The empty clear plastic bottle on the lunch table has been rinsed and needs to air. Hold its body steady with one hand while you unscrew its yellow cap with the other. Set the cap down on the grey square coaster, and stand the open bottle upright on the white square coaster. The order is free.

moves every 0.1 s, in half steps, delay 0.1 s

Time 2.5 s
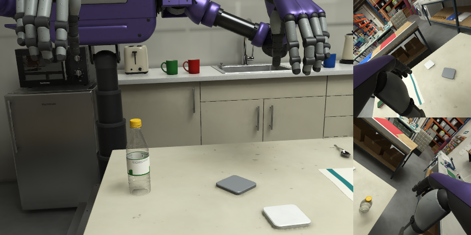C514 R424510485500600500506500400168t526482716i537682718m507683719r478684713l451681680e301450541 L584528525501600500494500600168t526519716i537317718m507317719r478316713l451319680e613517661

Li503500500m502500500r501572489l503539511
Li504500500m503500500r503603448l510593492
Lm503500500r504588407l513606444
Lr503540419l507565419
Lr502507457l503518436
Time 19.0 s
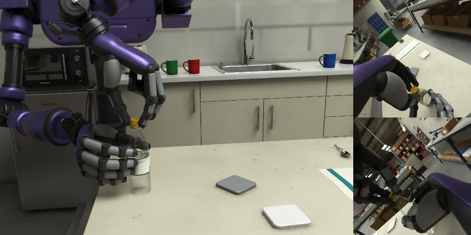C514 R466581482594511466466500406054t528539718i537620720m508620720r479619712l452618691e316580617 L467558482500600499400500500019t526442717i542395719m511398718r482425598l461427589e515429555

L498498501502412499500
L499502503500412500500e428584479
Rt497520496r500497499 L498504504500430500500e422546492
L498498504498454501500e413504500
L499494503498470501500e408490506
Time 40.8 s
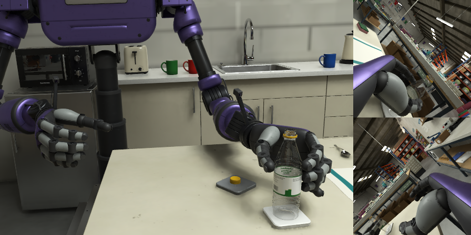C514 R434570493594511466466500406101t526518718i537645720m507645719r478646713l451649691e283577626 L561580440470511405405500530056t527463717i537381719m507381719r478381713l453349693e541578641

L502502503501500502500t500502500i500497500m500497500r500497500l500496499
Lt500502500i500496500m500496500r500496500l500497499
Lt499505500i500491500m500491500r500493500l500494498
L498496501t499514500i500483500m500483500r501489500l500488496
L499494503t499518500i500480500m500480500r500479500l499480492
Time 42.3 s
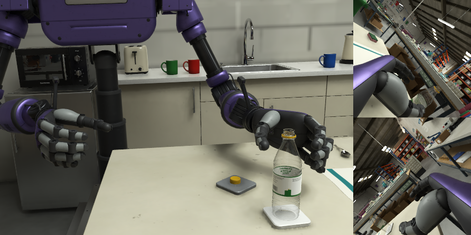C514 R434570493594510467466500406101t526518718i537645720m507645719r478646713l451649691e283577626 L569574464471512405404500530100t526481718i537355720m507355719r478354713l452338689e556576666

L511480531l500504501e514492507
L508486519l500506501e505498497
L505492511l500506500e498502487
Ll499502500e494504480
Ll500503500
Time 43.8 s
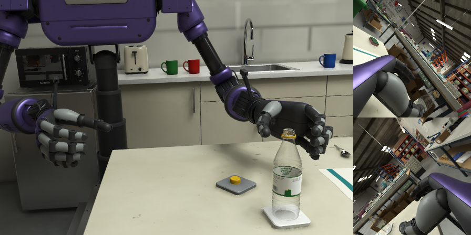C514 R434570493594511466466500406101t526518718i537645720m507645719r478646713l451649691e283577626 L571569472469511405405500531100t526481718i537355720m507355719r478354713l452350691e561574673

hold
hold
hold
hold
hold
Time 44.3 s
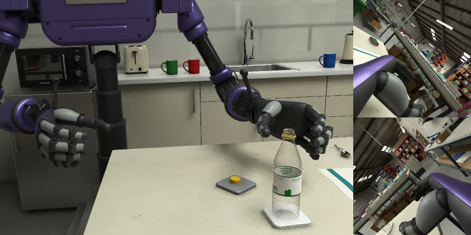C514 R434570493594511466466500406101t526518718i537645720m507645719r478646713l451649691e283577626 L571569472469511405405500531100t526481718i537355720m507355719r478354713l452350691e561574673

done
